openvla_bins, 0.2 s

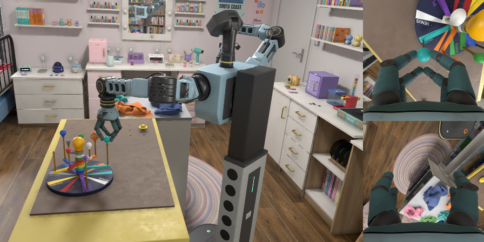R 268 -348 2051, -5 93 36, -67 24 -71, 112, tips 19 -66 131, 19 66 131, -19 66 131, -19 -66 131. L -305 64 1402, -5 93 36, -98 -12 16, 21, tips 19 19 131, 19 -19 131, -19 -8 127, -19 7 128. Base. Camera 766, 5 -93 -36

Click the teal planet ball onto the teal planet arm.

128 128 128 128 128 128 255 128 128 128 128 128 128 128 128 128 128 128 128 128 130 129 128 128 128 14 128 128 128 128 128 128 128 128 128 128 128 128 128 128 128
